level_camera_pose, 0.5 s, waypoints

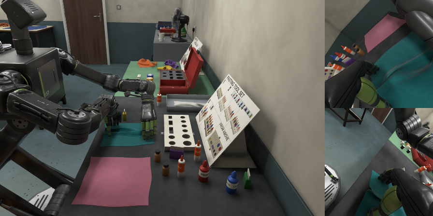R -247 606 990, 1 100 1, -5 -1 100, 83, tips 15 -3 124, 21 96 126, 4 94 125, -12 96 122, -28 95 107. L -70 606 968, 3 100 -1, -6 1 100, 93, tips 15 8 124, 21 -102 125, 4 -97 125, -12 -101 122, -28 -101 104. Base. Camera 620, 1 44 90, 100 -2 0
R438651498501600501495499600083t500500500i500500500m500500500r500500500l500500500 L483651492503600499494501600093t500500500i500500500m500500500r500500500l500500500 B500500500

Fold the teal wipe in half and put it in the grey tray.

R438652497500600500494500600096t501494499i499503499m500513500r500504500l500504498 L483652492502600500494500600096t500503499i500497499m500483498r500497500l500497499
